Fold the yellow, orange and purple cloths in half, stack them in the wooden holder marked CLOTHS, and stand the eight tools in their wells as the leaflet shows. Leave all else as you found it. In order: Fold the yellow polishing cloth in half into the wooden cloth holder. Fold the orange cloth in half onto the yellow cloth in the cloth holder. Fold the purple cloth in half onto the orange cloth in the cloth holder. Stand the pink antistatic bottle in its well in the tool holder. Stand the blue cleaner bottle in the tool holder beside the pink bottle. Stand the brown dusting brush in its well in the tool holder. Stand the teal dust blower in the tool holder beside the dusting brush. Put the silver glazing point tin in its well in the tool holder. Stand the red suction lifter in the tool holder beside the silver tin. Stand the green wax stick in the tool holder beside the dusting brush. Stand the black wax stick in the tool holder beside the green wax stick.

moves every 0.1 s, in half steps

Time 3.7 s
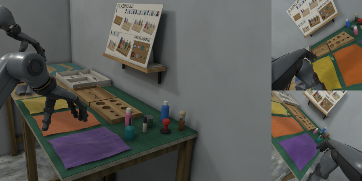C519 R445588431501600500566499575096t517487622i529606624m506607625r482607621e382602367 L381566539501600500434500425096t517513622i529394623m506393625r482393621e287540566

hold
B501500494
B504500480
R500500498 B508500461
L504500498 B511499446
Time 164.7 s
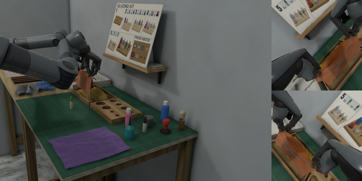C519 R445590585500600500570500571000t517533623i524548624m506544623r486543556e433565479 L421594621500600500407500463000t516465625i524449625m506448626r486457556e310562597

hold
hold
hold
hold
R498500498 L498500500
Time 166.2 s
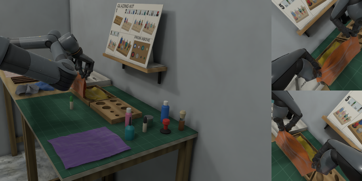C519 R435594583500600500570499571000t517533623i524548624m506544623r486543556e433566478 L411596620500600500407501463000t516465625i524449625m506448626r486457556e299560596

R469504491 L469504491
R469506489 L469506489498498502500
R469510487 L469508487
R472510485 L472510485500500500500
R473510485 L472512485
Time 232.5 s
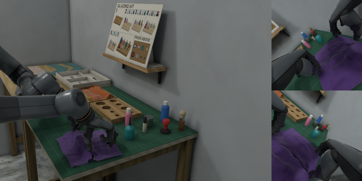C519 R473621451501600501583499556062t516508623i527586625m506586625r487541566e397553368 L443620483500600500409500458000t516457624i524443624m506445626r486457556e366588544

R523506511502510498500i500499500
R523504511502510498500t500500501
R523504511500510498500t501501501m500499500
R523506513500508496500
R523510513500508496500
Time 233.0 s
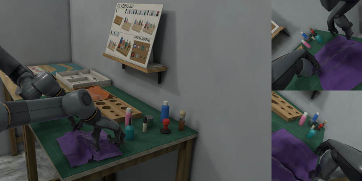C519 R480622454503600502588497548061t517508624i527585625m506585625r487541567e400560371 L443620483500600500409500458000t516457624i524443624m506445626r486457556e366588544

R525512513500508498500
R523514511500506498500
R517516508502504498500
R509516505
R504518504
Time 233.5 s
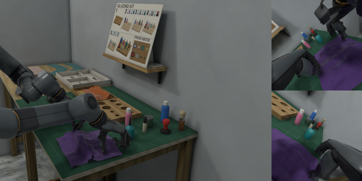C519 R485626456505600502590495544060t517509624i527585625m506585625r487541567e403566375 L443620483500600500409500458000t516457624i524443624m506445626r486457556e366588544

R502516502
R500512500
R502506500
R504502502
R506500505
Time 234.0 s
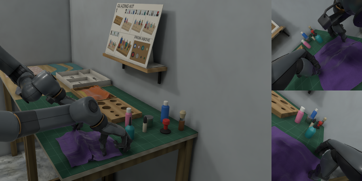C519 R486629457505600502590495544061t517508624i527585625m506585625r487541567e404568376 L443620483500600500409500458000t516457624i524443624m506445626r486457556e366588544

R509500509t500501500
R513500511
R515500510
R515500510
R515500512
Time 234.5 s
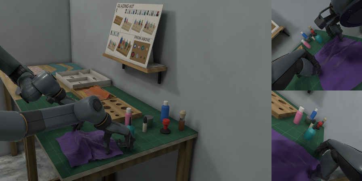C519 R489629459505600502590495544061t517507624i527585625m506585625r487541567e407569379 L443620483500600500409500458000t516457624i524443624m506445626r486457556e366588544

R517500512
R517500512
R515500512
R515500512t500502500
R515502510
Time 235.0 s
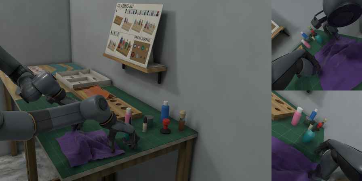C519 R493629462505600502590495544061t517507624i527585625m506585625r487541567e411571382 L443620483500600500409500458000t516457624i524443624m506445626r486457556e366588544

R515500512e517498510
R515500512e517500512
R515502510
R511500507500500500500
R508500505
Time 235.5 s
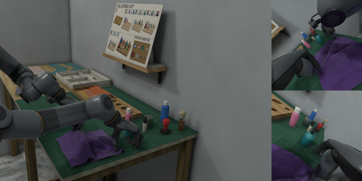C519 R497629465504600502590495544062t516507623i527585625m506585625r487541567e414571385 L443620483500600500409500458000t516457624i524443624m506445626r486457556e366587544

hold
Rt500502500
hold
Rt500503500
hold
Rt501502500 L502504500e508492505
L502510498e511488507
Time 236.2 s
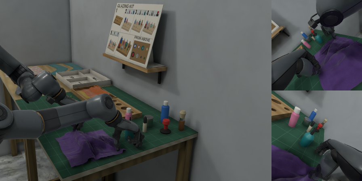C519 R497629465505600502590495544060t517509623i527585625m506585625r487541567e415572385 L443620483500600500409500458000t516457624i524443624m506445626r486457556e367587545

L504514496e511488505
L508516497e512488503
L508516497e508492501
L506514497
R502500502 L502510496
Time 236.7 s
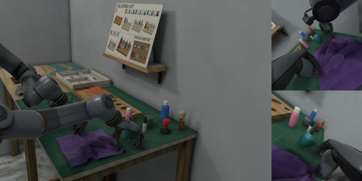C519 R497629465504600502590495544060t517509623i527585625m506585625r487541567e415572385 L445624482500600500409500458000t516457624i524443624m506445626r486457556e369584545

R506502505 L500504498
R509502507
R511500507
R513502508
R513502508t500502501
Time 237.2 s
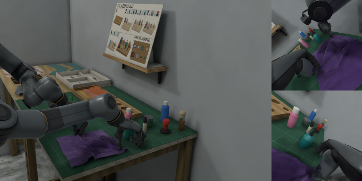C519 R500629467504600502590495544062t517507623i527585625m506585625r487541567e416572387 L445625481500600500409500458000t516457624i524443624m506445626r486457556e369585545

R511500507
R509502507t500504501
R506502505t500504500
hold
Rt500506500
R502502500
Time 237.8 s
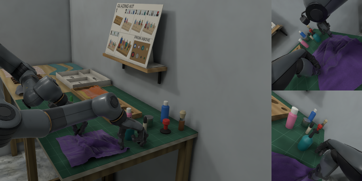C519 R501629468504600502590495543061t516507624i527585625m506585625r487541567e418573388 L445625481500600500409500458000t516457624i524443624m506445626r486457556e369585545

Rt501503500i500502500m500499500
R502500500t500506499i500496499m500493499
R500496500t500510499i499490499m500488499
R498490500500498500500t500511500m500488500
R496482498498498502500t500511500i499488500m500489500
R492480495498498502500t500509500i500496500m500495500
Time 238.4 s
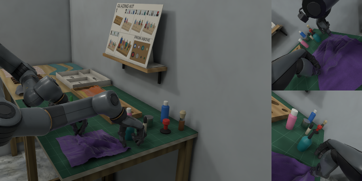C519 R501626468504600501590496544035t517520624i526573624m506571625r487541567e418572388 L445625482500600500409500458000t516457624i524443624m506445626r486457556e369585545

R487480492500496502500t500502500i500496500m500497500
R481484488500494502500t500502500i500496500m500499500
R475486485500494502500t500499500i500499500
R470486483500494502500t501508499i500496500m500495499r500500499 L498498502
R466488482500494502500t500502500i500499500m500499500r500499500
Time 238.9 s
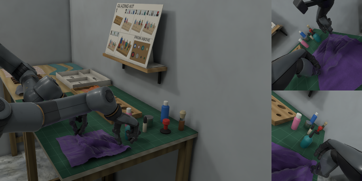C519 R495622464502600501587498549026t517525623i526569624m506567624r487541566e415566382 L445624482500600500409500458000t516457624i524443624m506445626r486457556e369585545

R464490480500494500500t501506499i500497500m500497499 L498498502
R462492480500492500500t500499500i500500501m500502500 L498496502
R462494478498492500500i500500501 L498496502
R462496478500494502500i500501500 L498498502
R462498478500494502500 L498498502
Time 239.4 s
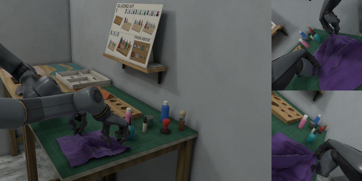C519 R484620458501600501584498555026t517526623i525569625m506568624r487540567e408559375 L444624482500600500409500458000t516457624i524443624m506445626r486457556e369585546

R464500478500492500500e474470479 L498498502
R464500480500490500500e474468479 L498496502
R462500478500490502500e470474481 L498496502
R462502478500492502500e468478482 L498496504
R464504480500492500500
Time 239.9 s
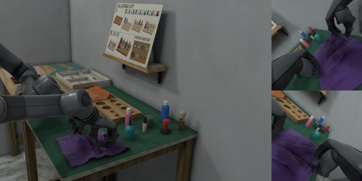C519 R474621452501600501579498562027t517525623i526569625m506568624r487540567e400552369 L444623483500600500409500458000t516457624i524443624m506445626r486457556e369585546

R468504482498492500500
R474506483 L500498500
R479514488
R487526492
R492530495
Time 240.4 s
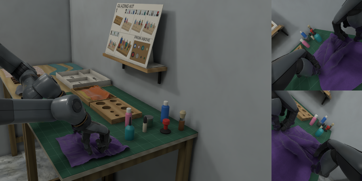C519 R469625449501600500577499564027t517525623i526569625m506568624r487540567e393552367 L444623483500600500409500458000t516457624i524443624m506445626r486457556e369585546

R498526500
R500518502
R500512500
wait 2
R500500500
hold
Rt500502501i500496500m500497501
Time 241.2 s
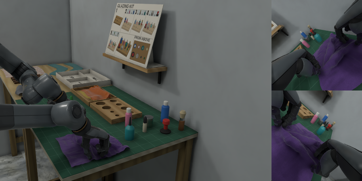C519 R469629448501600500577499564027t517525623i526569625m506568624r487540567e393554367 L444623483500600500409500458000t516457624i524443624m506445626r486457556e369585546

Rt500504501i500495500m500496501
Ri500495500m500495500
Rt500505500i499495500m500494500
Rt500506500i500495500m500494500
Rt500506500i499495500m500495500
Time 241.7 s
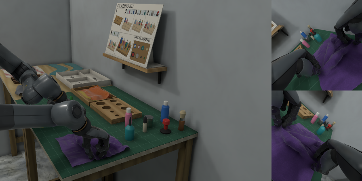C519 R469629448501600500577499564014t517531624i525562625m506561625r487540567e393554367 L444623483500600500409500458000t516457624i524443624m506445626r486457556e369585546

Rt500505500i499494500m500494500
Rt500506500i499494500m500494500
Rt500506500i499494500m500494500
Rt500506500i499494500m500494500
Rt500506499i499494499m500494499
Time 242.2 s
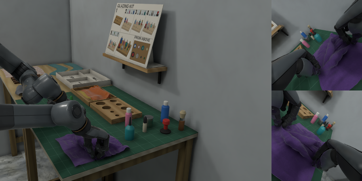C519 R469629448501600500577499564000t517538624i524554625m506553625r487540567e393554367 L444623483500600500409500458000t516457624i524443624m506445626r486457556e369585546

Rt500507499i499493498m500494499
R500502500t501512496i499493497m500495497
Rt503527489i499486494m500488493r500501498
Rt506540479i498479490m500482488r500500497
Rt507542476i498477489m500481487
Rt507541477r500500497
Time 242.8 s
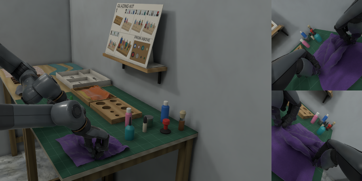C519 R469629448501600500577499564000t516541624i524550625m506550625r487540564e393554367 L444623483500600500409500458000t516457624i524443624m506445626r486457556e369585546

R500502500r500500497
Rr500500497
Rr500500497 L500500500
Rr500500497
hold
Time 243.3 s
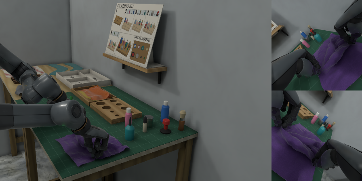C519 R468629449501600500577499564000t515541624i523547624m506549624r487540559e393554367 L444623483500600500409500458000t516457624i524443624m506445626r486457556e369585546

R502502498r500501498
R502498498
R502492500
R500488500r500501499
R500484500
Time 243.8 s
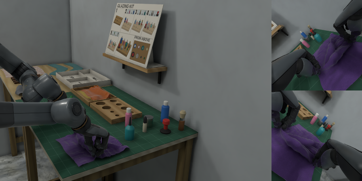C519 R469627448501600500577499564000t515541624i523547623m506550624r487542557e393553367 L444623483500600500409500458000t516457624i524443624m506445626r486457556e369585546

R500482500r500501499
R500480500500498500500r500501499
R500484500
R500490500
R500494500
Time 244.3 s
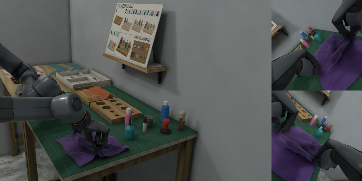C519 R469623448501600500577499564000t515541624i523547623m506550624r486543556e393550366 L444623483500600500409500458000t516457624i524443624m506445626r486457556e369585546

hold
hold
R500496500 L500496502500502500500
R502490500 L502492502
R502484502500498500500 L504484502500502500500
R504476504 L504476502500504500500
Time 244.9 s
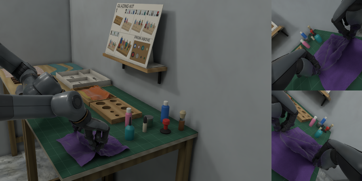C519 R469620449501600500576499565000t515541624i523547623m506550624r486543556e394549366 L444621483500600500409500459000t516457624i524443624m506445626r486457556e369584547

R506466505500496502500 L508470505500506500500
R507458507498496502500 L509462507500506500500
R507456509 L511458507500504500500
R509454509500498500500 L513458509
R511452509 L515456510
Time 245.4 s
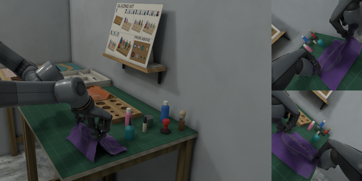C519 R471610451500600500575500567000t515541624i523547623m506550624r486543556e396543366 L447611485500600500407500463000t516457624i524443624m506445626r486457556e371581548

R513452509e514480502 L515456512e515480506
R515452512 L515458512e517476508
R515452514 L516460516e519470514
R516454516 L518460518e522462521
R516456516 L518460518e524456523
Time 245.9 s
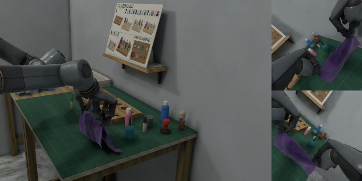C519 R475597454500600500574500567000t515541624i523547623m506550624r486543556e400539367 L451599489500600500407500463000t516457624i524443624m506445626r486457556e376574551

R516456518 L516460518e521454525
R516456518 L516462518e519452524
R514460520 L514464520e515452526
R512462521 L513466524e511454527
R511462527500498500500 L511466529e507454531
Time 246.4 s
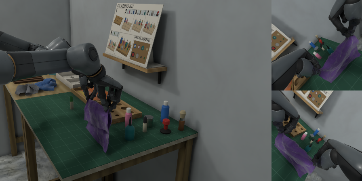C519 R478585459500600500574500567000t515541624i523547623m506550624r486543556e406534370 L455589494500600500407500463000t516457624i524443624m506445626r486457556e381561558

R509464531500496500500 L508468533e504454533
R506466535500496500500 L506468535e500456534
R504466539500496500500 L504470539e494468532
R504468539500494500500 L502470538
R502472538 L502476538
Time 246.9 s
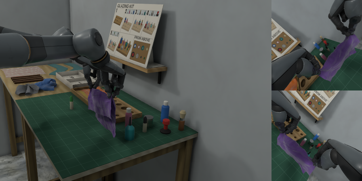C519 R480576469500600499572500570000t515541624i523547623m506550624r486543556e414526375 L457581504500600500407500463000t516457624i524443624m506445626r486457556e380552567

R502476534502496500500 L500480532
R501482526502496500500 L501484526
R500488516 L500490518
R501492510 L499494510
hold
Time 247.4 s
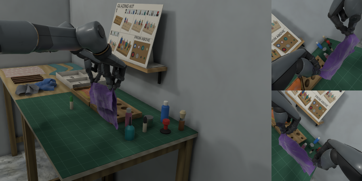C519 R480572475500600500570500571000t515541624i523547623m506550624r486543556e418520379 L457577510500600500407500463000t516457624i524443624m506445626r486457556e378551571

hold
R498500500 L500500500
hold
hold
hold
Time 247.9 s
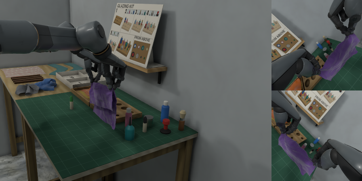C519 R480572475500600500570500571000t515541624i523547623m506550624r486543556e418520379 L457577510500600500407500463000t516457624i524443624m506445626r486457556e378551571

R500500502
hold
hold
hold
hold
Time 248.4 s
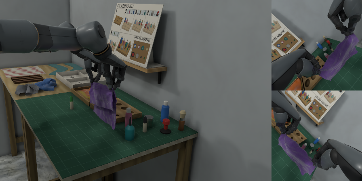C519 R480572476500600500570500571000t515541624i523547623m506550624r486543556e418519379 L457577510500600500407500463000t516457624i524443624m506445626r486457556e378551571

hold
hold
hold
hold
hold
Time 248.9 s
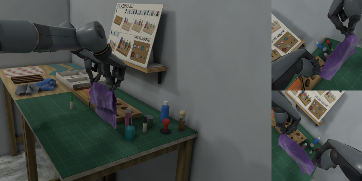C519 R480572476500600500570500571000t515541624i523547623m506550624r486543556e418519379 L457577510500600500407500463000t516457624i524443624m506445626r486457556e378551571

hold
hold
hold
hold
hold
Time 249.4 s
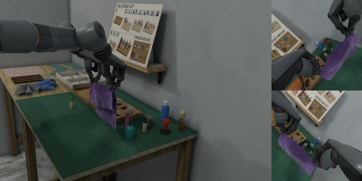C519 R480572476500600500570500571000t515541624i523547623m506550624r486543556e418519379 L457577510500600500407500463000t516457624i524443624m506445626r486457556e378551571

hold
hold
hold
hold
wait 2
Re502510498
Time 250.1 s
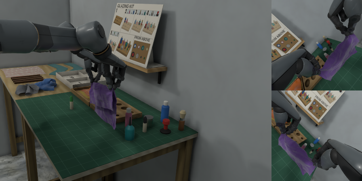C519 R480572476500600500570500571000t515541624i523547623m506550624r486543556e418519379 L457577510500600500407500463000t516457624i524443624m506445626r486457556e378551571

R498500500e502520496
Re504530496
R498500500498498500500e506536497
R500500502e508542497
R500500502e508552497
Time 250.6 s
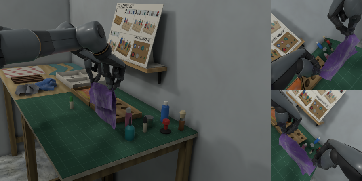C519 R480572475500600499570500572000t515541624i523547623m506550624r486543556e420528378 L457577510500600500407500463000t516457624i524443624m506445626r486457556e378551571

Re508556499
R500500502e508560503 Le500500500
R498500504e509540507 L500498504
R497498508e504510502 L497498508
R494496515e508488505 L494496515
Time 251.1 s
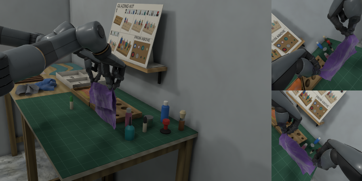C519 R480572476500600499570501572000t515541624i523547623m506550624r486543556e422539379 L457577511500600500407500463000t516457624i524443624m506445626r486457556e377550571

R491494523e513480508 L492494521
R489492531e517476512 L489494529
R488488537e519468514 L488490537
R485488547 L485490547
R482488554 L482488552
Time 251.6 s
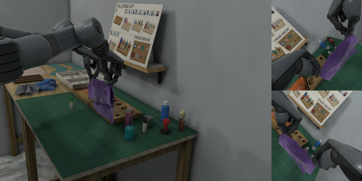C519 R477569485500600499570501572000t515541624i523547623m506550624r486543556e427532383 L453575519500600500407500463000t516457624i524443624m506445626r486457556e372551578

R479486558 L481488558
R479488562 L479490562
R479488566502498500500 L479490564
R479490566 L481492564e456494537
R481494564 L481496564e456492535
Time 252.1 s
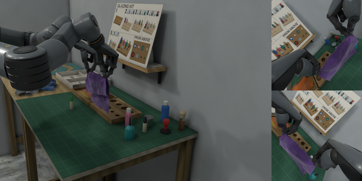C519 R471566501500600500569500572000t515541624i523547623m506550624r486543556e439540396 L448572536500600500407500463000t516457624i524443624m506445626r486457556e361551588

R481496564 L481498564
R481498566 L481498564
R481500566 L483500564
R483500564 L483500564
R483500564 L483500566
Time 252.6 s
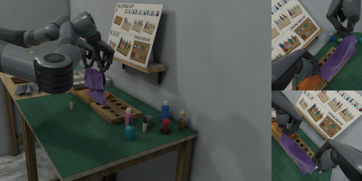C519 R466566519500600500570500572000t515541624i523547623m506550624r486543556e448547414 L443572553500600500407500463000t516457624i524443624m506445626r486457556e348551595

R483500566 L483500566
R483500566 L485500567
R483500564 L485500567
R483500564 L483500564
R483500564 L483498564e456486513
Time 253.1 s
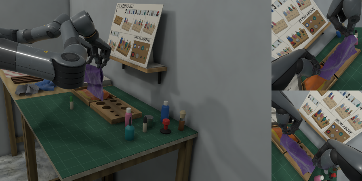C519 R461566537499600500570500572000t515541624i523547623m506550624r486543556e452549433 L438572571500600500407500463000t516457624i524443624m506445626r486457556e335550600

R483500564500500498500 L481500564
R481502562 L481500564
R479504562 L479504564
R479506564 L479506564
R479508564 L479508564
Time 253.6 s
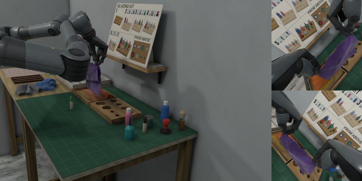C519 R456567554500600500570500572000t515541624i523547623m506550624r486543556e451549451 L432573589500600500407500463000t516457624i524443624m506445626r486457556e323547602

R479510562 L479510564
R477512562 L479512562
R477514562e486492555 L477516562
R477514560 L477516560
R476516556 L476516556
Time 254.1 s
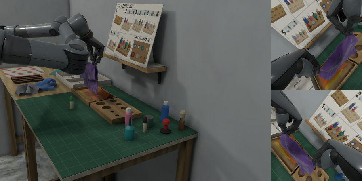C519 R449570572500600500570500572000t515541624i523547623m506550624r486543556e447547467 L426577606500600500407500463000t516457624i524443624m506445626r486457556e314546602

R476516552 L476514552
R479514544 L479514546
R484514536 L484514536
R487512529 L487512529
R489510523 L489510523
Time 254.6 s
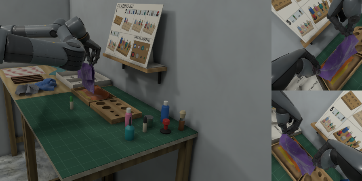C519 R444575583500600500570500572000t515541624i523547623m506550624r486543556e442547477 L421581618500600500407500463000t516457624i524443624m506445626r486457556e308545602

R492506515 L492506515
R495504508 L495504509
hold
R498500500
hold
R500500500
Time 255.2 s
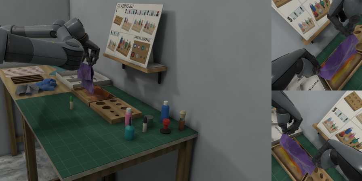C519 R443576585500600500570500572000t515541624i523547623m506550624r486543556e440548479 L420582620500600500407500463000t516457624i524443624m506445626r486457556e307545602

hold
hold
hold
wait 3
L498502500
R498502500 L498504500
